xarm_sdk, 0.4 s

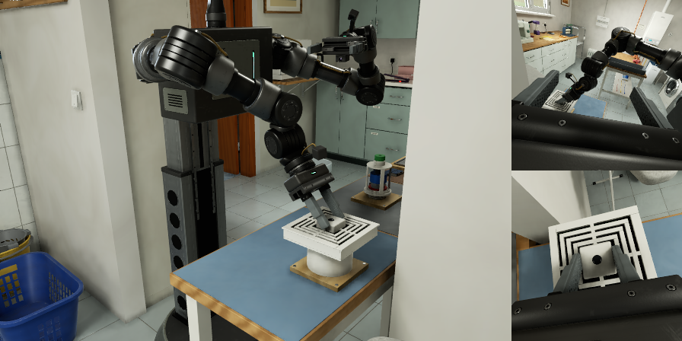R 635 -218 981, 65 -1 -76, -1 -100 0, 47. L 430 74 1324, 22 -97 -7, -98 -21 -2, 110. Base. Camera 1104 -962 1389, -65 69 -32, 74 68 -2
right.set_servo_cartesian([635.2, -218.1, 980.8, 179.7, -40.2, -0.4])
right.set_gripper_position(362)
left.set_servo_cartesian([429.7, 74.0, 1323.7, -167.8, -85.8, -89.8])
left.set_gripper_position(850)
base.move(0.0, 0.0, 0.0)

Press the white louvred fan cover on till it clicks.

right.set_servo_cartesian([634.9, -217.5, 981.4, 179.7, -39.7, -0.4])
right.set_gripper_position(470)
left.set_servo_cartesian([428.9, 74.8, 1323.6, -167.3, -85.9, -90.2])
base.move(0.1, 0.0, 0.0)
